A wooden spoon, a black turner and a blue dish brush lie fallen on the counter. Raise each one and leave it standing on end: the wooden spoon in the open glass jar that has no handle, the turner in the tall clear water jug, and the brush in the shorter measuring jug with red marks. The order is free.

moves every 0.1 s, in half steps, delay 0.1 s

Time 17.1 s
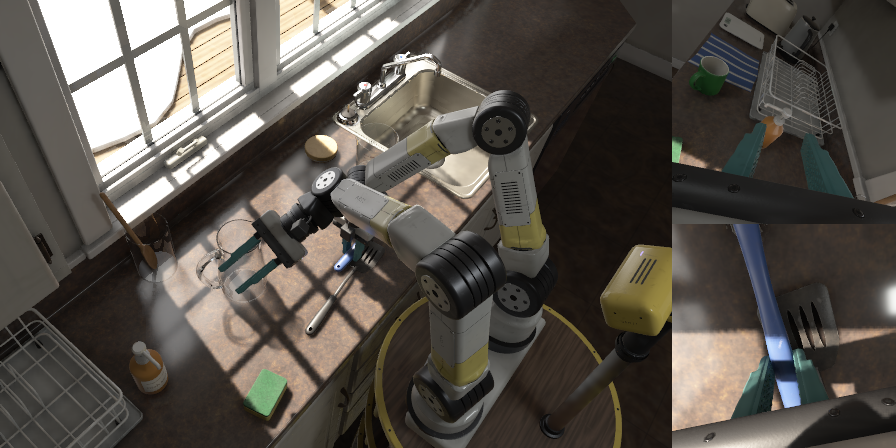C551 R532819478500600499579500438024e596691471 L465748408426549454434463565043e560680372

R497410504490502510500
R496398509483502514500
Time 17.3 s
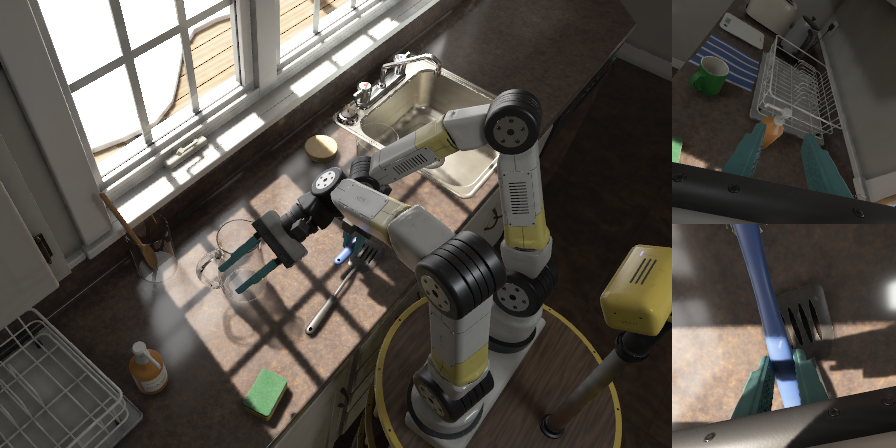C551 R532811478497600497578501438024e601689469 L465748408426549454434463565043e560680372

R495396516480504518500
R495396524479506521500
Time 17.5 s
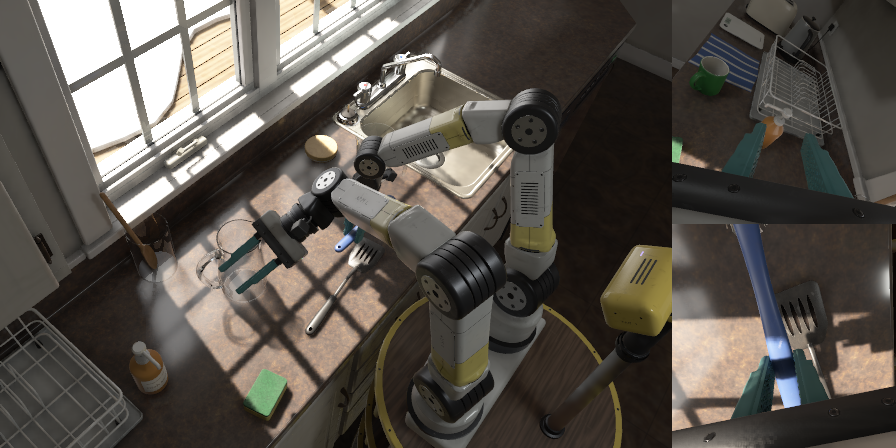C551 R531799480490599490577501437024e609686467 L465748408427549454434463565043e560680372

R494398531479506523500
R496402539478506522500
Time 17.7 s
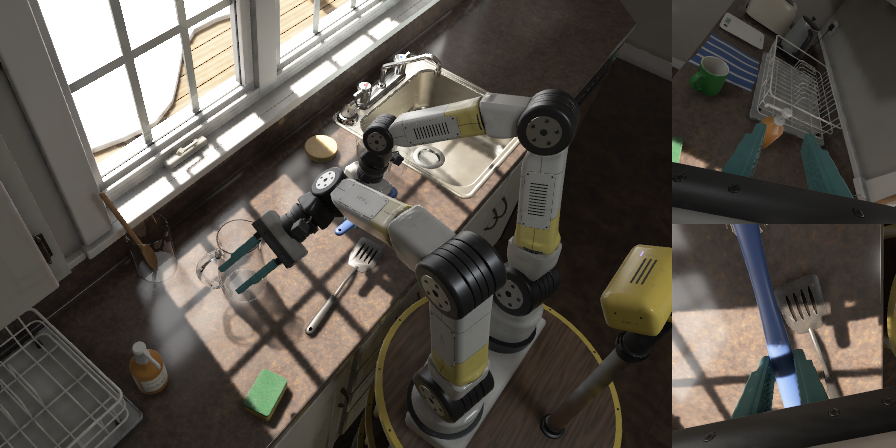C551 R530787483482597483576503435024e615684464 L465748408427549454434463565043e560680372

R496404546479506521500
R497408552479504521500
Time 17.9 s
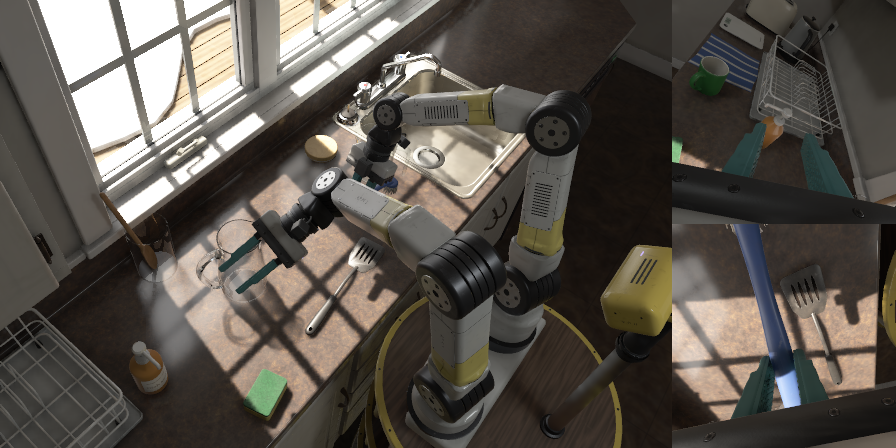C551 R530777488473593475574503433024e620684463 L465748408426549454434463565043e560680372

R498412558478504522500
R498418565479506523500
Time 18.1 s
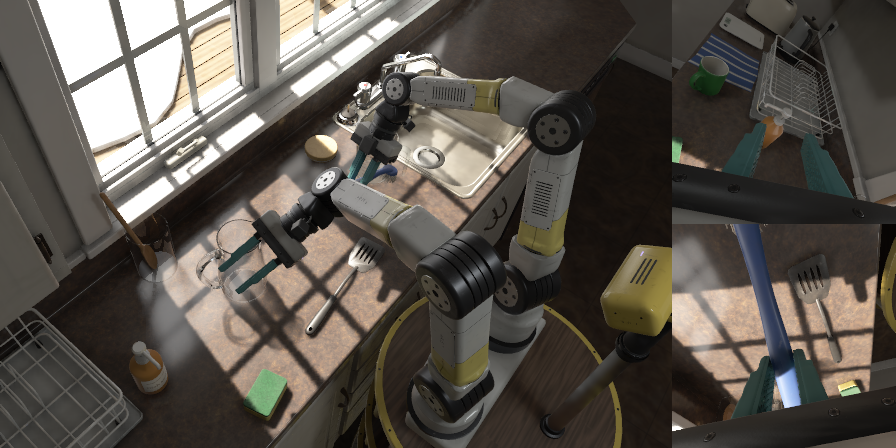C551 R529766494465588468573504431024e621684464 L465748408426549454434463565043e560680372

R498422570480506522500
R500426573478506522500
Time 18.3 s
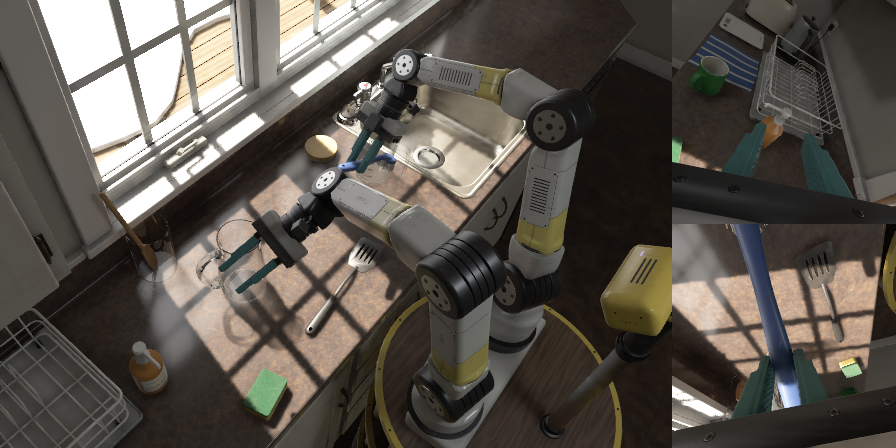C551 R529757501457582462571505429024e622685467 L465748408426549454434463565043e560680372

R502430577478506522500
R505434579477506524500
